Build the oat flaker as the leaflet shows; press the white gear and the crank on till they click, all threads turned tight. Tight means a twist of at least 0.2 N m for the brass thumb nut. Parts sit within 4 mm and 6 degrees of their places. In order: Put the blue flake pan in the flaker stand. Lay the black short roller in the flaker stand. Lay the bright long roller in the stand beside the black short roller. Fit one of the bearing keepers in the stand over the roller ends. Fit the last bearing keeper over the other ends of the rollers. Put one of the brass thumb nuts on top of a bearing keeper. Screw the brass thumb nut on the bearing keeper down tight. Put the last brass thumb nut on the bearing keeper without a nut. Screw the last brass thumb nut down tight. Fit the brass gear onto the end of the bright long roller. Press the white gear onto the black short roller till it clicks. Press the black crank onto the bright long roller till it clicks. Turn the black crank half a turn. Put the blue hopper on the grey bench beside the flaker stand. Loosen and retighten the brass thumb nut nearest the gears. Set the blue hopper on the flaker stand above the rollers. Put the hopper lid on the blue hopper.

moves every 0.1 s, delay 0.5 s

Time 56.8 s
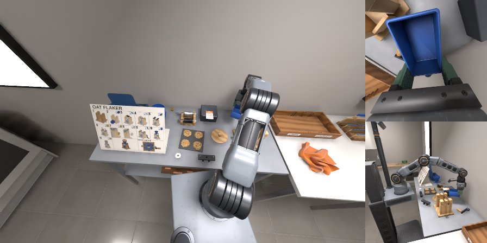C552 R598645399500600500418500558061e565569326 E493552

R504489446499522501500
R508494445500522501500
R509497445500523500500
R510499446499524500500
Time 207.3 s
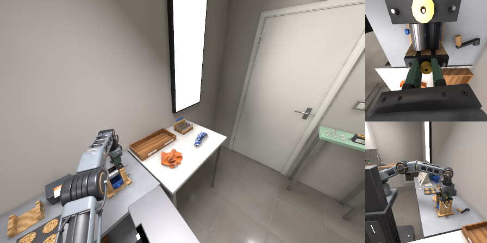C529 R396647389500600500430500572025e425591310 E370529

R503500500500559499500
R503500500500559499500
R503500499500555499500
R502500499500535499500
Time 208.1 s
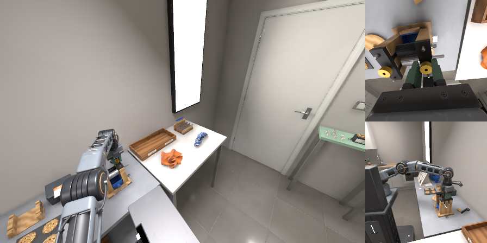C529 R396647389499600500578500562025e426590310 E370529

R502500499500500500509
hold
hold
hold
hold
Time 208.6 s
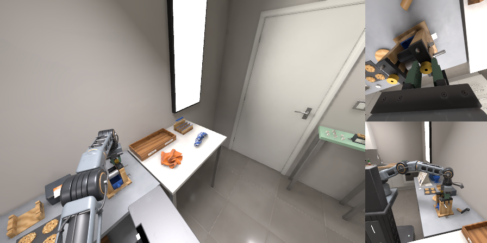C529 R396647389499600500585500553025e425590310 E370529

R500500500500488499500
R500500499500465500500
R500500499500449500500
R501500500500444500500
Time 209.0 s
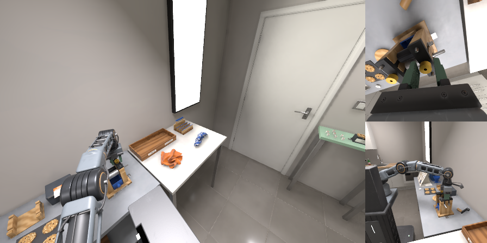C529 R396647389499600500585500553034e425590310 E370529

R501499500500443500500
R501499500500442500500
R500499500500443500500
R500500500500444500500
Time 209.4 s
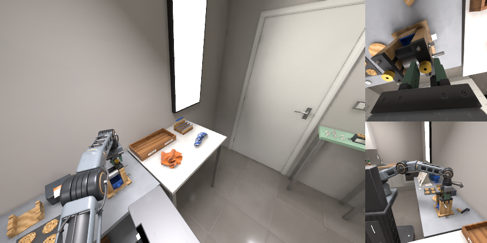C529 R396647389500600500563500578034e425590310 E370529

R500500500499443500500
R500500500499443500500
R501500500500443500500
R501500499500443500500
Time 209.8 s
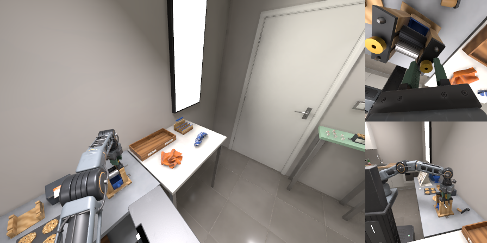C529 R397647389500600500484500599034e426589310 E370529

R500500500500443500500
R499500500500443500500
R500500500500443500500
R500499500500443500500
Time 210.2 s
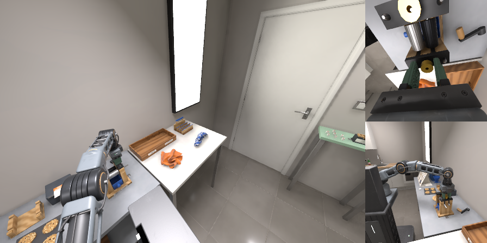C529 R397647389500600500415500553034e426590310 E370529

R500499500500443500500
R500500500500443500500
R500500500500443500500
R500500500500443500500
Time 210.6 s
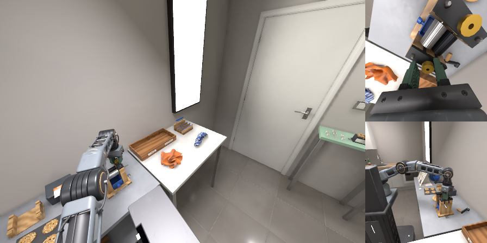C529 R397647389500600500404500472034e426590310 E370529

R500500500500443500500
R500500499500443500500
R500499500500443500500
R499499500500443500500
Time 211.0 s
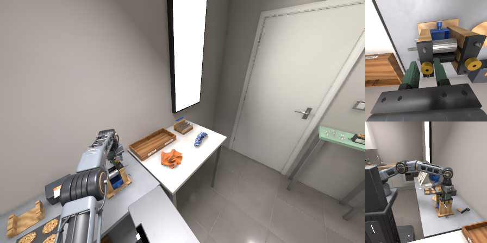C529 R397647389500600500457500410034e426590310 E370529

R499500500500456500500
R500500499500478500500
R501500499500494500500
R500500500
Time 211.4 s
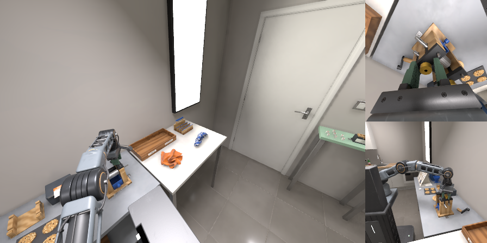C529 R397647389500600500539500408034e426590310 E370529

hold
hold
R500500500500500500485
hold
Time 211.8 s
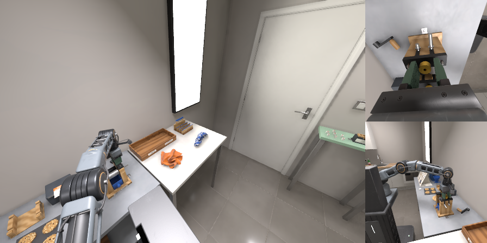C529 R397647389500600500579500439034e426589310 E370529

hold
hold
hold
R501499500
hold
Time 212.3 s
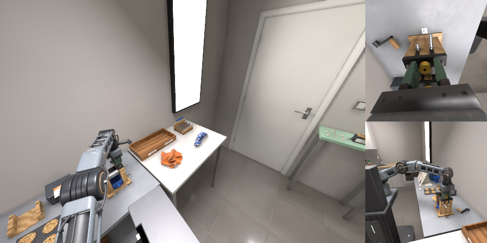C529 R396647389500600500579500439034e426590310 E370529

hold
R503499499500513499500
R502499499500535499500
R502500499500551500500
R501500499499557500500
